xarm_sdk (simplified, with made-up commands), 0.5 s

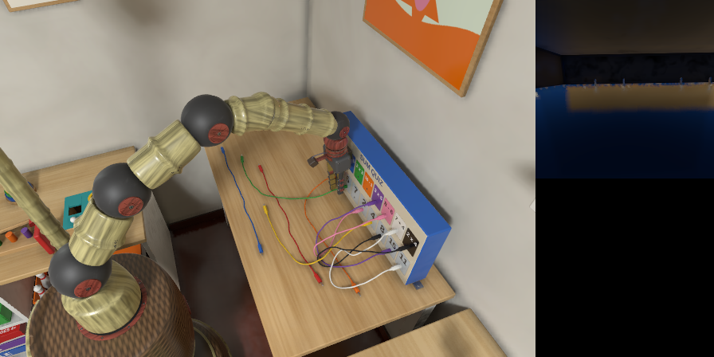R 805 54 62, 13 -2 -99, -15 -99 0, 18. Camera 242 -584 989, 29 62 -72, 88 -48 -6
arm.set_servo_cartesian([805.2, 53.6, 61.5, 180.0, -7.3, -8.4])
arm.set_gripper_position(113)

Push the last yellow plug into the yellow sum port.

arm.set_servo_cartesian([787.4, 57.3, 82.9, 179.9, -7.2, -5.9])
arm.set_gripper_position(154)
